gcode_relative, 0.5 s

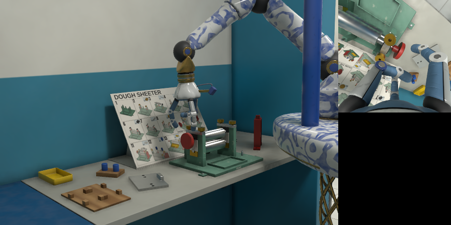R 163 479 164, 3 -6 -100, -52 85 -6, 68, tips 0 28 103, 43 24 147, -42 24 147. Base. Camera -1122 774 407, 97 -17 -15, -18 -98 -3

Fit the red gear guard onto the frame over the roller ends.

G91 G1 X24.7 Y-34.6 Z27.1 A0.4 B0.3 C-6.1 S46.5
M100 (thumb) 0.0 -50.7 43.7
M100 (index) -12.0 -6.9 0.1
M100 (middle) 12.6 -7.3 -0.4
